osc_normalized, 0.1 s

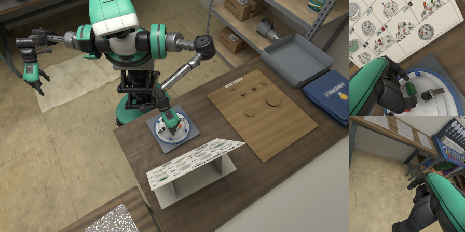R 398 -382 1013, 0 0 -100, 100 1 0, 55, tips 15 -1 125, 15 94 125, 6 43 74, -10 40 66, -22 39 60. L 571 273 870, -2 2 -100, -83 -55 0, 23, tips 15 -20 125, 15 -74 126, 7 -44 71, -10 -40 61, -22 -41 55. Base. Camera 1064 339 1870, -50 -4 -87, -2 100 -3

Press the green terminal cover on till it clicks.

[0.000, 0.000, 0.000, 0.000, 0.000, 0.000, -0.13, 0.000, 0.000, 0.000, 0.000, 0.000, 0.000, 0.000, 0.000, 0.000, 0.000, 0.000, 0.000, 0.000, 0.000, 0.000, 0.001, 0.000, 0.020, 0.000, 0.000, 0.000, 0.52, 0.000, 0.000, 0.000, 0.000, 0.000, 0.000, 0.000, 0.000, 0.000, 0.000, 0.000, 0.000, 0.002, 0.006, 0.009, 0.000, 0.000, 0.000]
